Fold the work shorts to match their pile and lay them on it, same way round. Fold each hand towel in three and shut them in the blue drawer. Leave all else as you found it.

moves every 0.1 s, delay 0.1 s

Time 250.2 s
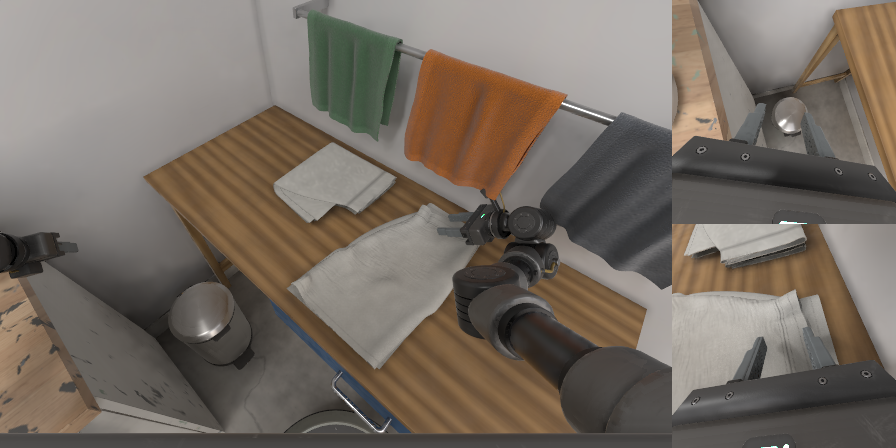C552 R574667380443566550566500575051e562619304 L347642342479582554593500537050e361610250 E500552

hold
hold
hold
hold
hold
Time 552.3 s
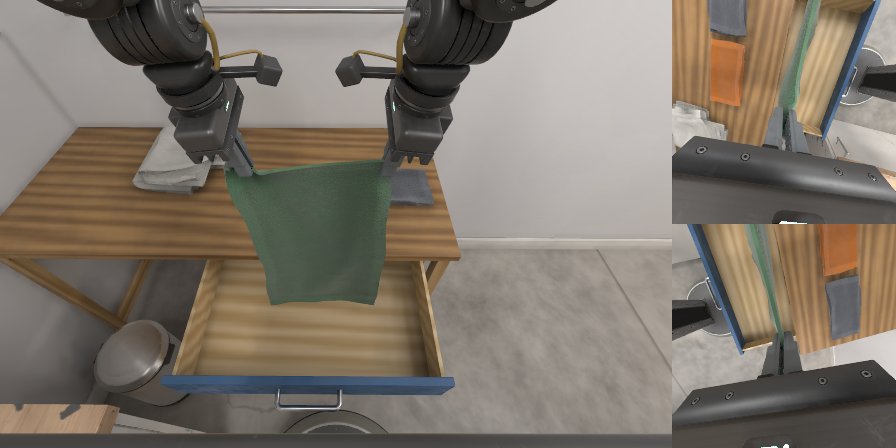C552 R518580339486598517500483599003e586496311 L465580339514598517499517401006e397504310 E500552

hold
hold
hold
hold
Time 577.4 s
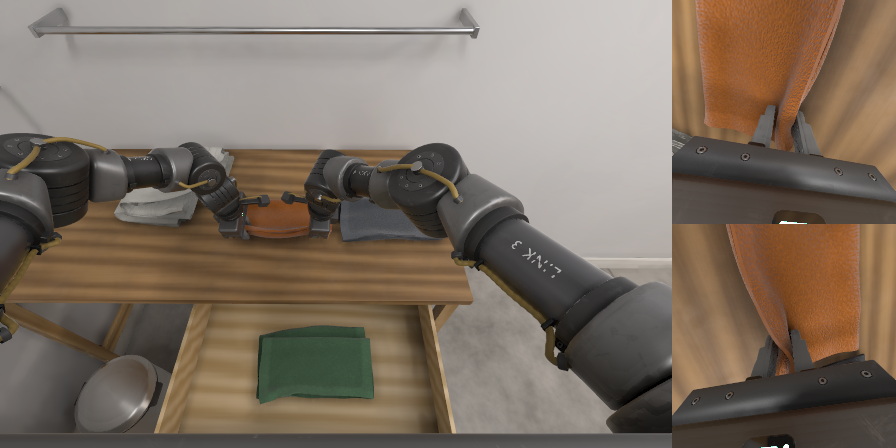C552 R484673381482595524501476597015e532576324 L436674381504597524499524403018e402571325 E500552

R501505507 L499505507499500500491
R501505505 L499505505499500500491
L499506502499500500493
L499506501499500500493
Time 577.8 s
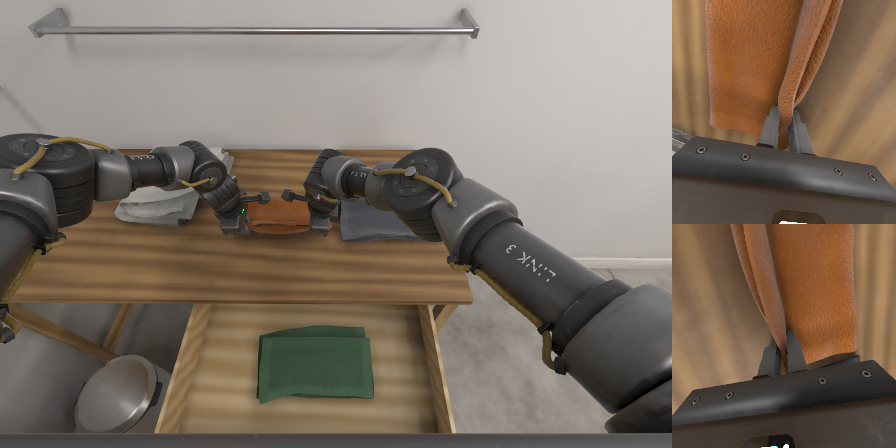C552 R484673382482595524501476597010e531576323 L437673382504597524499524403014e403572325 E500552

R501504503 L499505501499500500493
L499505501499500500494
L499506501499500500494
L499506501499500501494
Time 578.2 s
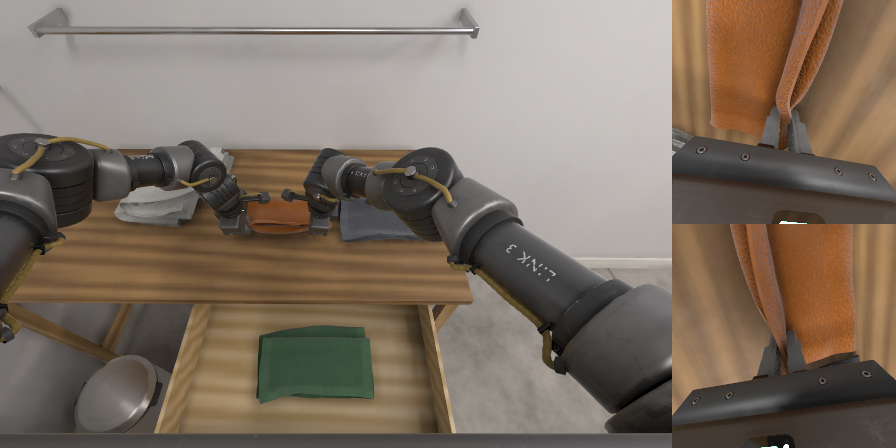C552 R484673382482595524501476597010e531576323 L437673382504597524499524403012e403571325 E500552

hold
hold
hold
hold
R501502502 L498503501499500500500
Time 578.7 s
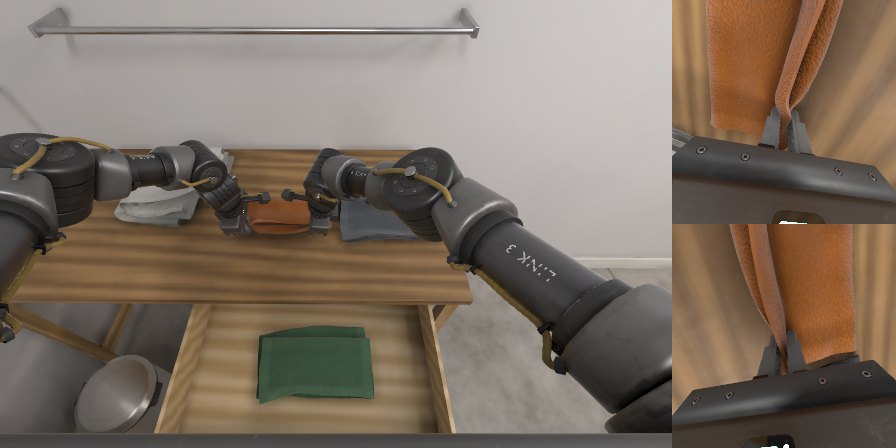C552 R484673382482595524501476597010e531576323 L437673382504597524499524403011e403571325 E500552

R501498503499500499500 L498499502499500499500
R501494503 L498495503498500499500
R501490503499500499500 L498491502
R501487502499500500500 L499487502498500499500
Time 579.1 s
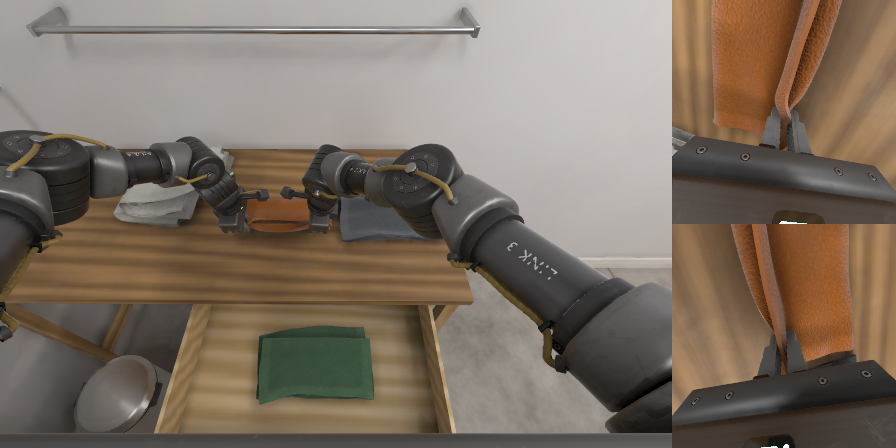C552 R484670382483596523501477597009e531574323 L437671382505597523499523403010e403569325 E500552

R501485502498500500500 L499485501
R501484502 L499484502499500499500
R501485501499500499500 L499485501499500499500
R501488501499500499500 L499488501
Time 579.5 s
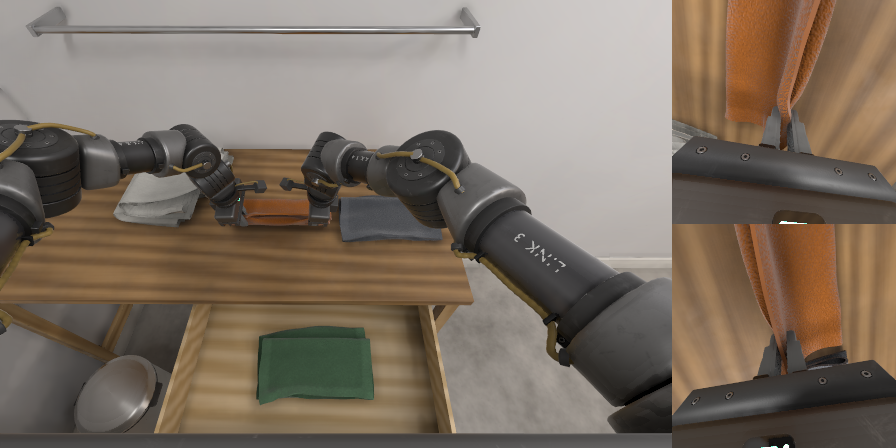C552 R484664383483596521501479598009e532570325 L436665383507598521499521402010e401566325 E500552

R501492501 L499492501499500500500
R501496500 L499496501499500500500
hold
hold
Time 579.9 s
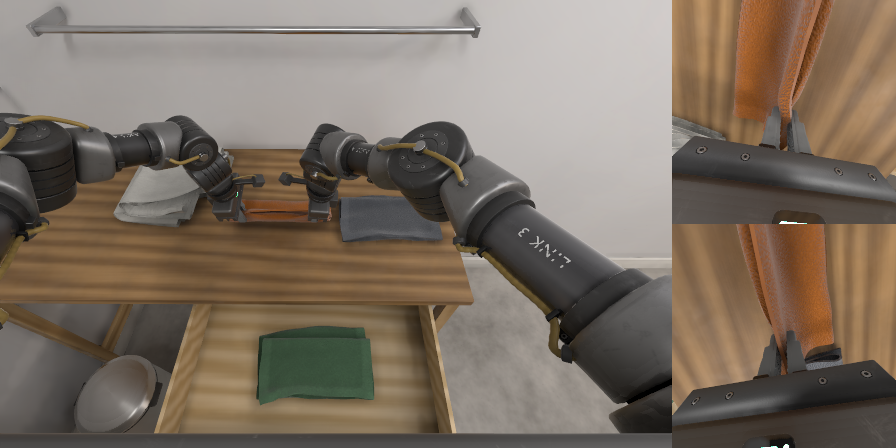C552 R484662383483596520501479598009e532568325 L436662383507598520499520402010e401564325 E500552

hold
R501493500 L500493499
R501484499499500500500 L500484499
R502473499 L501473499499500500500
R502468498498500500500 L502467498
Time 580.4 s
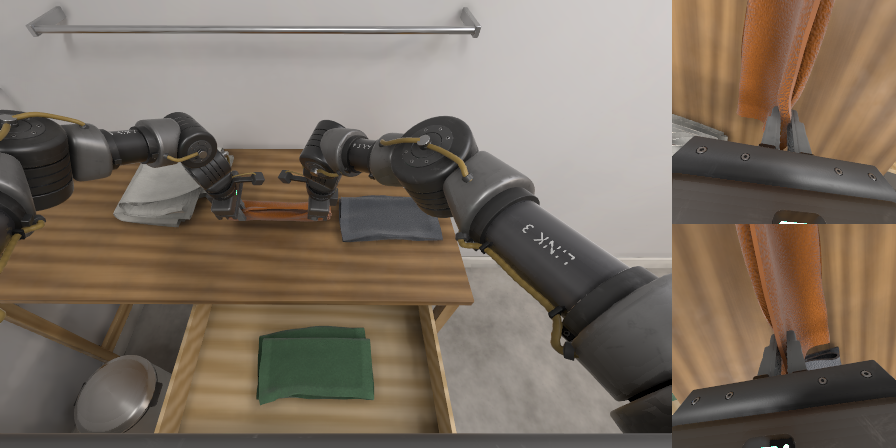C552 R484658383483597520501480598009e534564326 L436659383507598520499520402010e400561325 E500552

R502466498 L503466498498500499500e496477500
R502469496498500500500 L504469497e497478500
R502474496 L505473497e498481501
R503478495498499500500 L506477496499500500500
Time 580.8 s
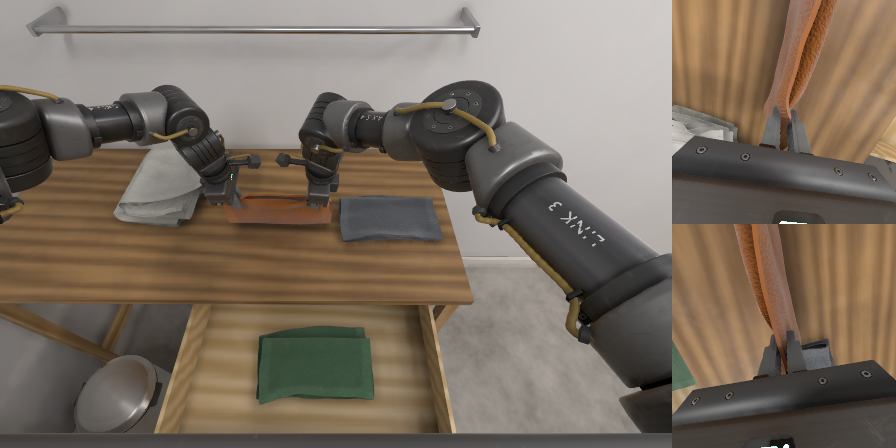C552 R485646382483597518501481598009e538554328 L438646382508598518499518402010e398553325 E500552

R505481491 L507481492
R507482486 L509483487499500499500
R510486478499500499500 L511486479499500499500
R513487473498500499500 L513486472499500499500
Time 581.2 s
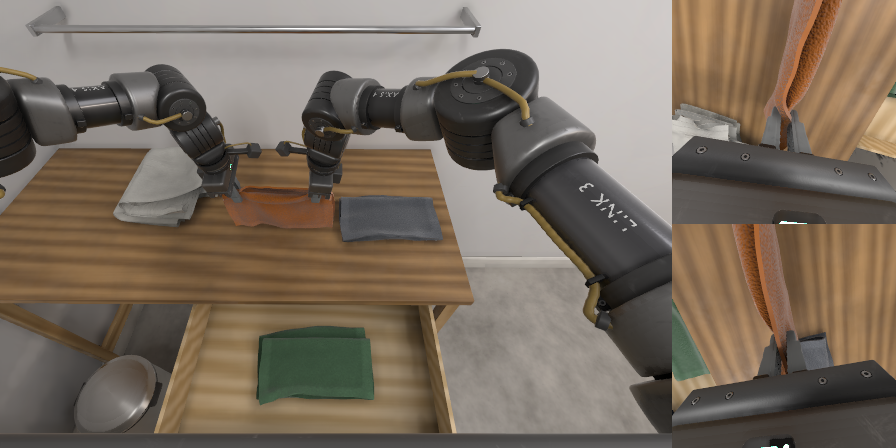C552 R487638378483597518500482598009e546547330 L441638378509598517500518402010e396548324 E500552

R514489468 L514489468499500499500
R515491467 L514492467498500499500
R514495467498500499500 L513495468
R514498470 L513497470e496496498
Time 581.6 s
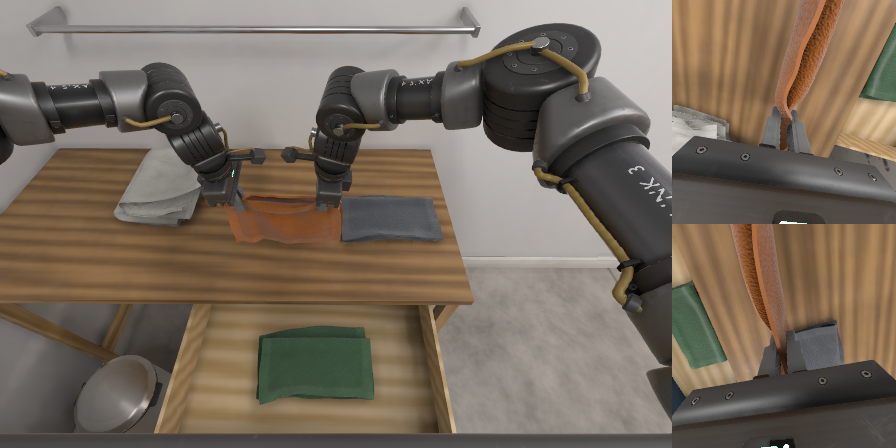C552 R493634366484597517500483599009e557543332 L446634366510598516500516401010e392546322 E500552

R513500471 L513500470499501499500e496497498
R513501470 L512501470
R513501468498500499500 L513501469498500499500
R513501468 L513500469
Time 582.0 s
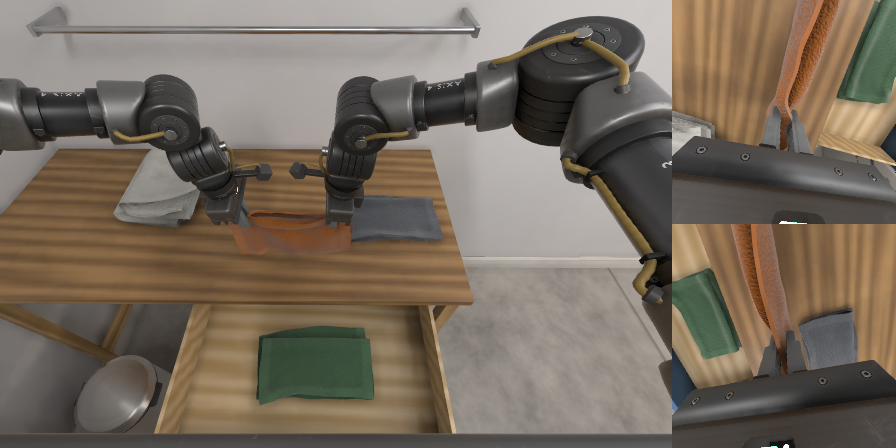C552 R498634354485598516501484599009e565542332 L451634354511598516499516401010e391546321 E500552

R513502469 L513502468498500499500
R512502469498500500500 L512502469
R511502469 L512503469499500499500
R511503469498500499500 L512503470499500499500
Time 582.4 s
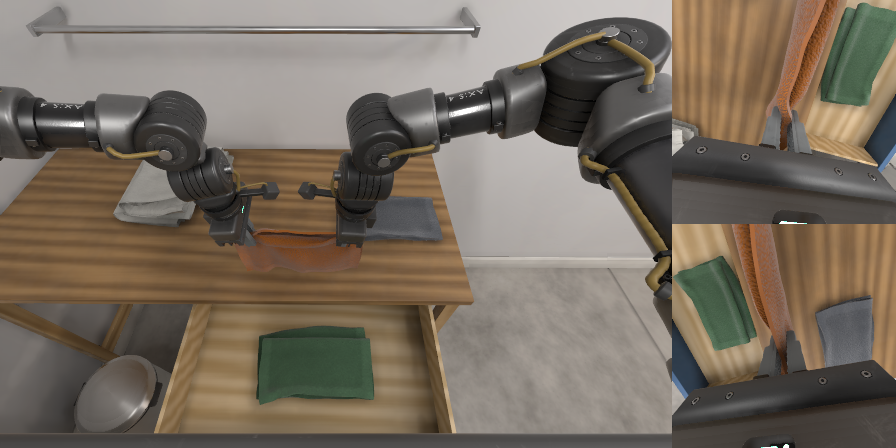C552 R503634341485598514501486599009e570543332 L456634342512598514500514401010e392547322 E500552

R511504471 L511503471498500499500
R510504473498500499500 L509503473e506501503
R508505475 L508505475499501499500e506502503
R507507475 L507507476499501499500e506505503
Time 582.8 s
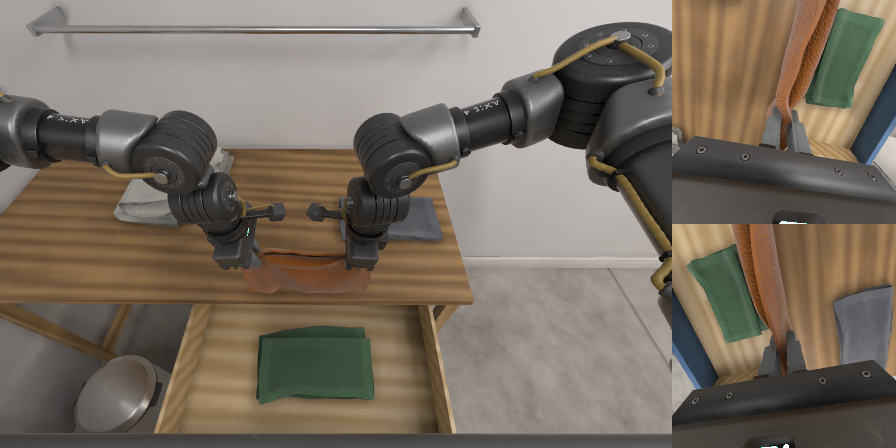C552 R507635330486598513501487599009e572543332 L460635330513598513500513401010e394547323 E500552

R506513476498500500500 L506513476e507511504
R505522476 L505521476498500500500
R504526480498500500500 L505526479
R504529483498499499500 L504529484498500500500
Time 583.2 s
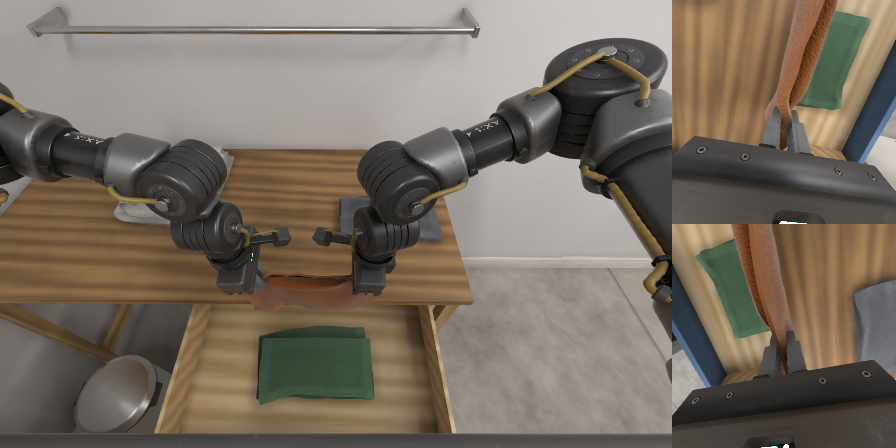C552 R509642321486598512501488599009e571551332 L463642321514598511499512401010e398555325 E500552

R503530489 L502531489
R501529494499500500500 L500529495
R500529497 L500529497
R500530498e500524497 L500529498
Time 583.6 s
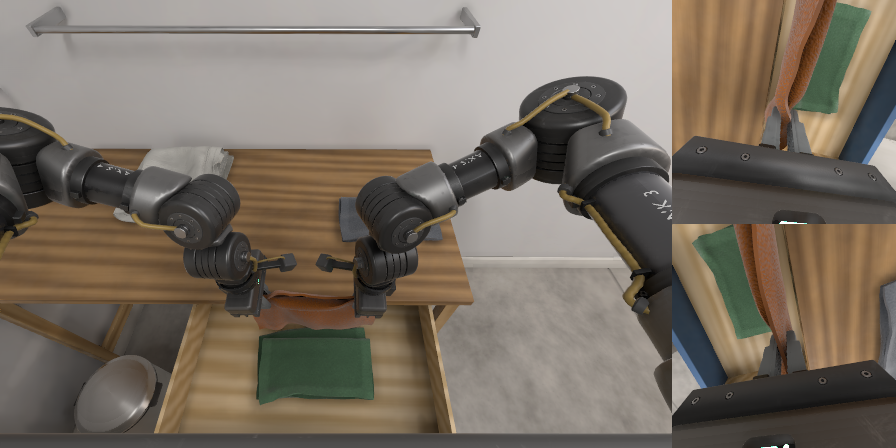C552 R510654317486599510500490599009e571562331 L463654317514599510499510401010e399566324 E500552

R501525500 L500525499
R500519500 L500519500
R500510499 L499510500
L500503499
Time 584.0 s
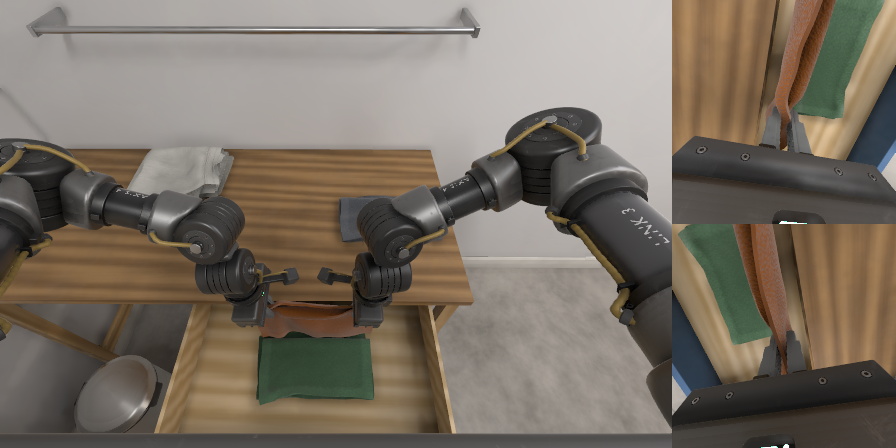C552 R510664316486599510500490599009e571568330 L464664317514599510499510401010e398573322 E500552

hold
hold
R500500500499500500500
hold
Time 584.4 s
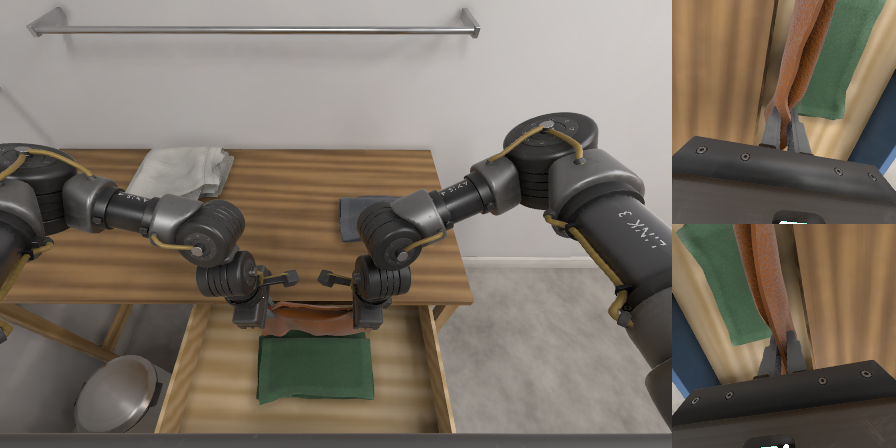C552 R510664316486598511501489599009e570568331 L463664317514598510499511401010e398573322 E500552

hold
L500500500
hold
hold
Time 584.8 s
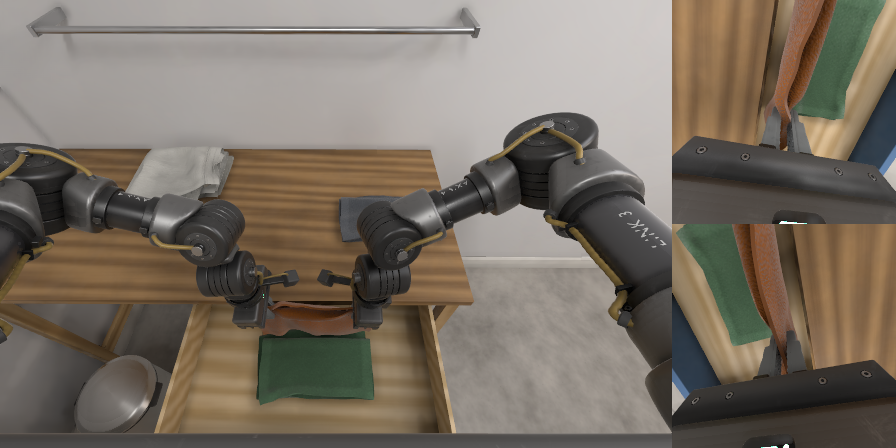C552 R510664317486599510501490599009e571568330 L463664317514598510499511401010e398573322 E500552

hold
hold
hold
hold
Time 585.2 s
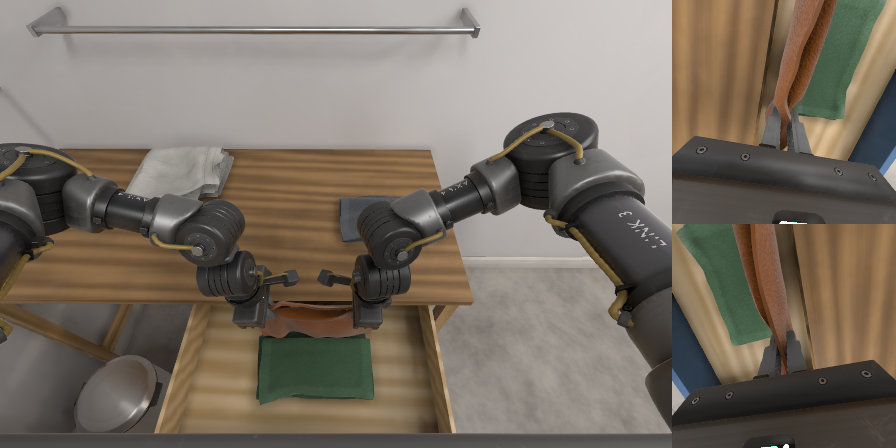C552 R510664316486599510501490599009e571568330 L463664317514598510499511401010e398573322 E500552

hold
hold
hold
hold
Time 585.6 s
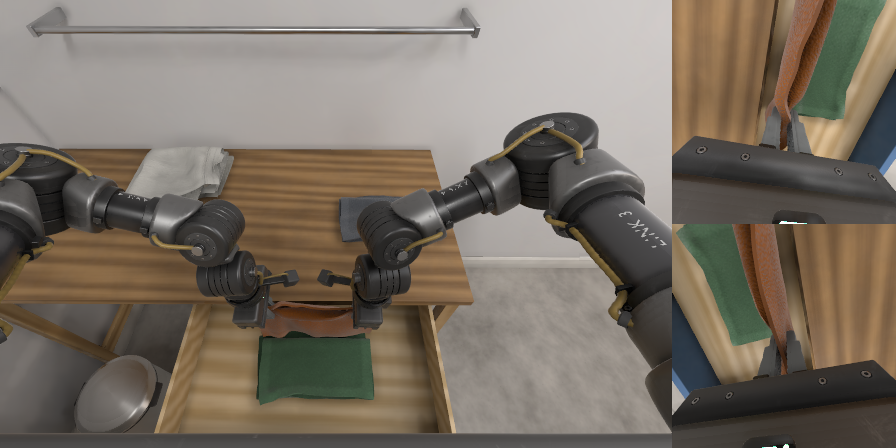C552 R510664316486599510501490599009e571568330 L463664317514598510499511401010e398573322 E500552

hold
hold
hold
hold
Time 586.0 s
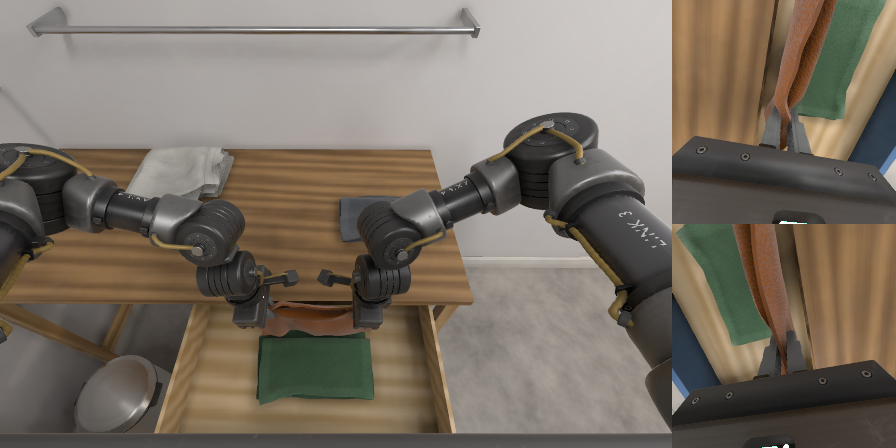C552 R510664316486599510501490599009e571568330 L463664317514598510499511401010e398573322 E500552

hold
hold
hold
hold
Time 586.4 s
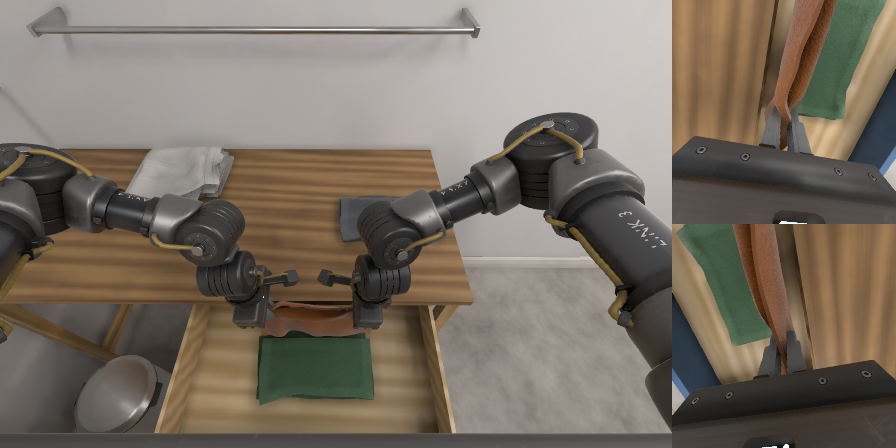C552 R510664316486599510501490599009e571568330 L463664317514598510499511401010e398573322 E500552

hold
hold
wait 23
R500502502 L500502502
R500505504500500500500 L500505505
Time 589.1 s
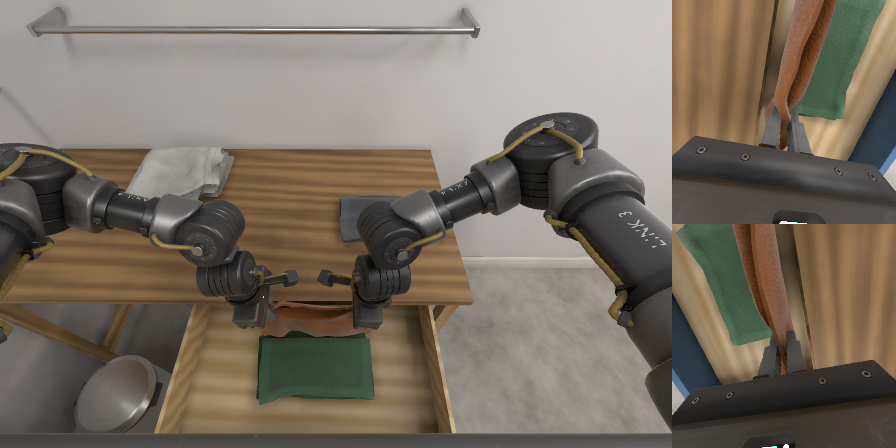C552 R510664317486599510501490599009e571568330 L463664317514598510499511401010e398573322 E500552

R500507506 L500507506500500500500
R500507506 L500507506501500500500
R500506506501500500500 L500506506
R500506504 L500507505e501501500
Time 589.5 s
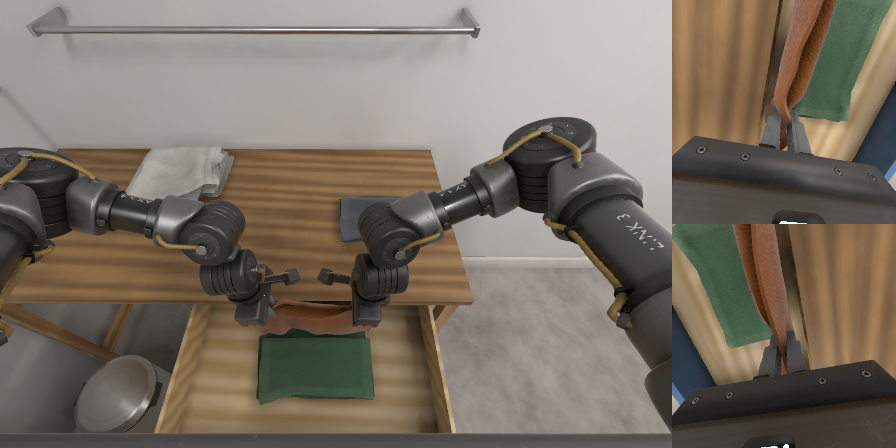C552 R510667319486598511501489599009e571570330 L463667319514598511499511401010e398575321 E500552

R500507500501500500500 L500507500501500500500
R500509494 L500509494
R500512488501500500500 L501512488501500500500
R500515484502500500500 L500515485502500500500
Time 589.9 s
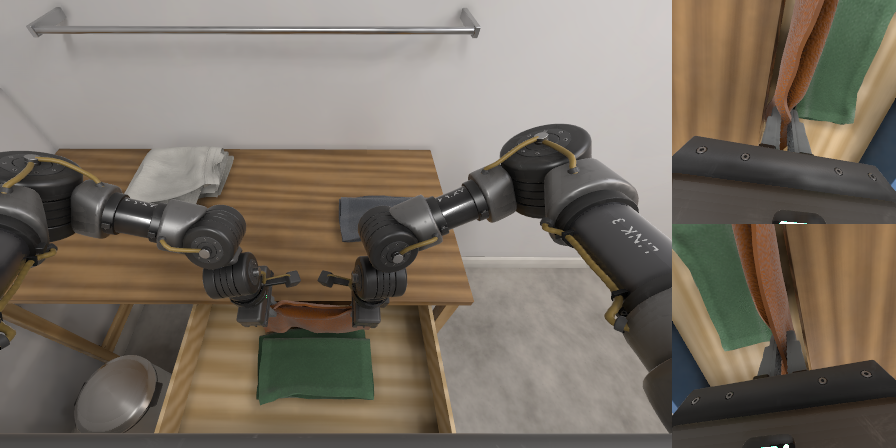C552 R510670318486598513501487599009e570574329 L463670319514598512499513401010e399578321 E500552

R500517483502500500500 L500516482503500499500
R500517482502500500500 L499517482
R500517482502500500500e491516495 L500517482502500500500
R500517482502500500500 L500517483502500500500
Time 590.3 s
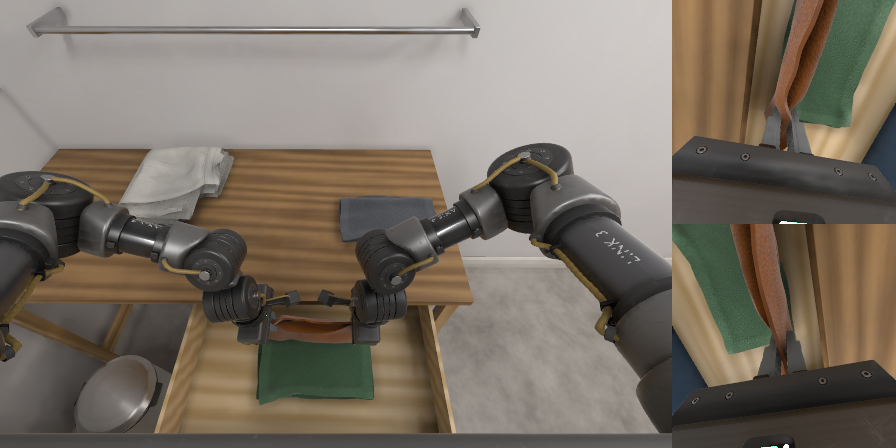C552 R510677312486598516501484599009e568581327 L463677312514598515499516401010e398585318 E500552

R500517483502500500500 L501516483503500500500
R500516482503500500500 L499517482503500500500
R500515482503500500500 L500516481503500500500
R500515482503500500500 L500516481
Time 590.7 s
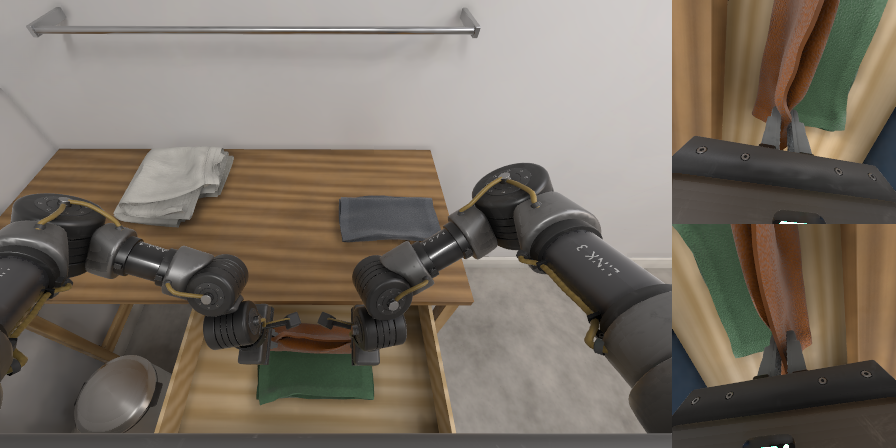C552 R510683304486597519501481598009e565588324 L463684305514597519499519402010e398593314 E500552

R499516482503500500500 L500515482503500500500
R500516481503500500500 L500515482503500500500e499517489
R500515481504500500500e494524487 L500515481504500500500e498518488
R500514482505500500500e498528484 L500514481505500499500e497518486
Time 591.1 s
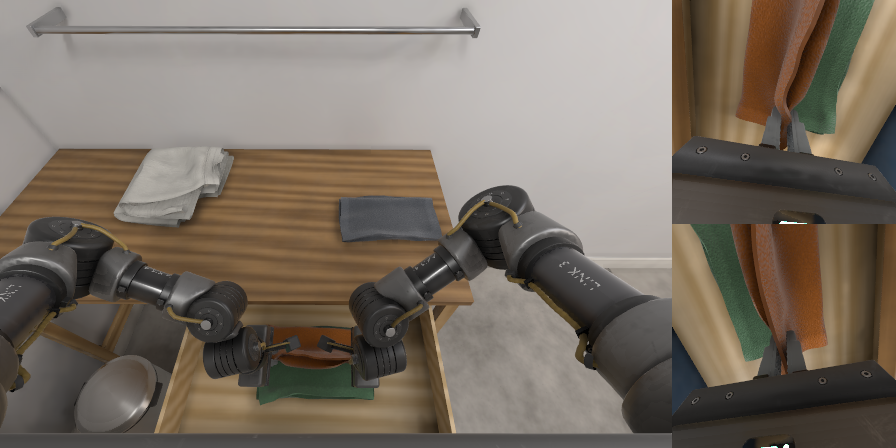C552 R510690297486597522501478597009e562597320 L463690298514597522500522403010e399600310 E500552

R500514481506500500500e496529483 L500514481506500499500e494519484
R500513481506500500500 L500513481505500500500e495516485
R500510484505500500500e494520486 L500510484504500500500e498512489
R500508488504500500500e498517488 L500507488503500500500e500507494
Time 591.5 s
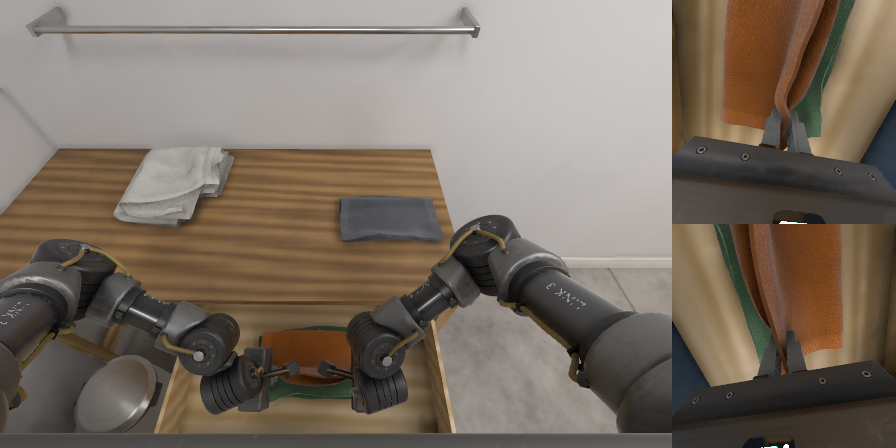C552 R510695290486595529501471596009e560607314 L463696290514595528499529404010e397607304 E500552

Re501511492
hold
R500500501
hold
